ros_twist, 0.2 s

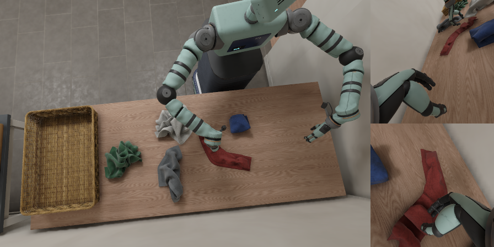R 531 -268 65, -46 -9 -88, 87 17 -47, 25, tips 13 21 104, 18 58 105, 4 58 106. L 608 226 151, 0 0 -100, -64 77 0, 46, tips 13 -10 105, 18 -69 106, 3 -69 106. Base. Camera 620 -420 1186, -19 3 -98, 22 98 -1

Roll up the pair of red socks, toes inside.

right_twist: {linear: {x: -0.021, y: -0.005, z: 0.030}, angular: {x: 0.10, y: -0.56, z: 0.00}}
right_gripper: {position: 0.030}
right_thumb: {thumb_x: -0.001, thumb_y: -0.011, thumb_z: 0.000}
right_index: {index_x: 0.000, index_y: 0.012, index_z: 0.000}
right_middle: {middle_x: 0.000, middle_y: 0.006, middle_z: 0.000}
left_twist: {linear: {x: 0.000, y: 0.000, z: 0.000}, angular: {x: 0.00, y: 0.00, z: 0.00}}
left_gripper: {position: 0.046}
left_thumb: {thumb_x: 0.000, thumb_y: 0.000, thumb_z: 0.000}
left_index: {index_x: 0.000, index_y: 0.000, index_z: 0.000}
left_middle: {middle_x: 0.000, middle_y: 0.000, middle_z: 0.000}
cmd_vel: {linear: {x: 0.000, y: 0.000}, angular: {z: 0.00}}
